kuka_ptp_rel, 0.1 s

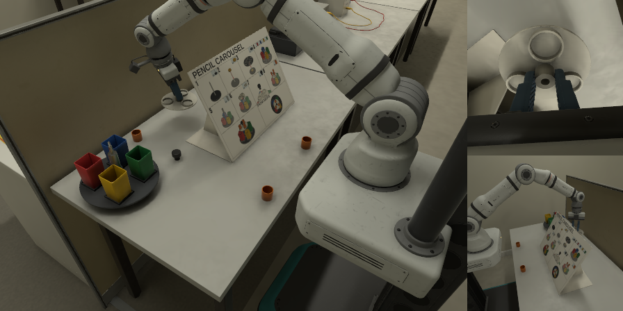R joints -4 53 71 -13 64 -52, 704 -2 130, -11 -21 -97, 89 -46 0, 24. Torso joints 491. Base. Camera -9 670 703, 44 -61 -66, -81 -58 -1

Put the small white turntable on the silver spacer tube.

PTP_REL {A1 -1.85, A2 -0.37, A3 -0.58, A4 0.77, A5 1.81, A6 3.51}
GRIP(17.8)
